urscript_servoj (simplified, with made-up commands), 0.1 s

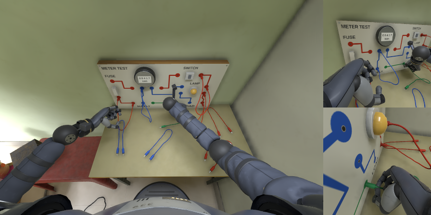R joints 36 4 -45 68 -9 -88 145, 635 -104 49, 54 21 -81, -2 -97 -26, 0, tips 17 39 104, 19 52 106, 7 44 64, -10 40 57, -21 41 52. L joints -15 51 -4 124 60 -31 30, 448 202 193, 19 -67 -72, -97 0 -26, 17, tips 17 -24 107, 17 -69 108, 6 -43 74, -10 -40 66, -21 -39 60. Torso joints 749. Base. Head 0 52. Camera 123 0 694, 62 0 -78, 0 -100 0
right: servoj([0.6257, 0.0619, -0.7906, 1.1842, -0.1625, -1.5438, 2.5302])
right: rq_move(255)
right: set_thumb([0.017, 0.039, 0.104])
right: set_index([0.019, 0.052, 0.106])
right: set_middle([0.007, 0.044, 0.064])
right: set_ring([-0.010, 0.040, 0.057])
right: set_little([-0.021, 0.041, 0.052])
left: servoj([-0.2583, 0.8817, -0.0731, 2.1715, 1.0537, -0.5413, 0.5304])
left: rq_move(211)
left: set_thumb([0.017, -0.024, 0.107])
left: set_index([0.017, -0.069, 0.108])
left: set_middle([0.006, -0.043, 0.074])
left: set_ring([-0.010, -0.040, 0.066])
left: set_little([-0.021, -0.039, 0.060])
set_torso([0.749])
set_base([0.000, 0.000, 0.0000])
set_head([0.0003, 0.9007])

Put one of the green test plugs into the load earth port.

right: servoj([0.6439, 0.0534, -0.7859, 1.1566, -0.1594, -1.5275, 2.5231])
right: set_thumb([0.019, 0.054, 0.096])
right: set_index([0.023, 0.036, 0.096])
right: set_middle([0.007, 0.045, 0.063])
right: set_ring([-0.010, 0.041, 0.057])
right: set_little([-0.021, 0.042, 0.051])
left: servoj([-0.2500, 0.8808, -0.0795, 2.1644, 1.0564, -0.5423, 0.5281])
left: rq_move(210)
left: set_thumb([0.017, -0.025, 0.107])
left: set_little([-0.021, -0.039, 0.059])
set_base([0.000, 0.000, 0.0005])
set_head([-0.0007, 0.9010])
